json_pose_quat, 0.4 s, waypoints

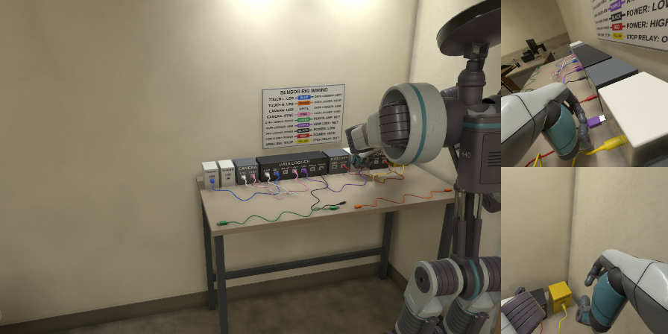R 728 -267 326, 48 20 -85, 74 -62 27, 11, tips 24 36 133, 26 81 135, 9 54 93. L 836 2 41, 23 7 -97, 17 -99 -3, 0, tips 24 -47 134, 28 -66 136, 9 -55 79. Base. Camera -1066 744 817, 93 -8 -36, -9 -100 -2
{"right": {"position": [0.728, -0.267, 0.326], "rotation": [0.020, 0.858, 0.435, 0.271], "gripper": 0.011, "thumb": [0.024, 0.036, 0.133], "index": [0.026, 0.081, 0.135], "middle": [0.009, 0.054, 0.093]}, "left": {"position": [0.836, 0.002, 0.041], "rotation": [0.025, -0.989, -0.083, -0.118], "gripper": 0.000, "thumb": [0.024, -0.047, 0.134], "index": [0.028, -0.066, 0.136], "middle": [0.009, -0.055, 0.079]}, "base": [0.000, 0.000, 0.000]}

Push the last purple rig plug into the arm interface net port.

{"right": {"middle": [0.009, 0.055, 0.093]}, "left": {"position": [0.839, 0.004, 0.041], "thumb": [0.025, -0.055, 0.130], "index": [0.030, -0.057, 0.131]}}
